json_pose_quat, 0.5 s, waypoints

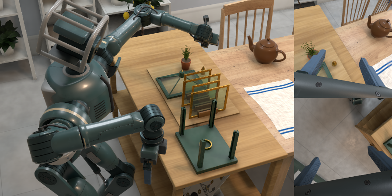R 380 -330 335, 0 0 -100, 0 100 0, 110. L 500 570 236, 11 72 -68, 99 -16 -1, 78. Base. Camera 522 -1129 1321, -14 74 -66, 98 19 0
{"right": {"position": [0.380, -0.330, 0.335], "rotation": [0.000, 0.000, 1.000, 0.000], "gripper": 0.110}, "left": {"position": [0.500, 0.570, 0.236], "rotation": [0.261, -0.700, -0.593, -0.301], "gripper": 0.078}, "base": [0.000, 0.000, 0.000]}

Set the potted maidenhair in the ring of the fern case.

{"left": {"position": [0.472, 0.581, 0.167], "rotation": [0.338, -0.497, -0.771, -0.212]}}
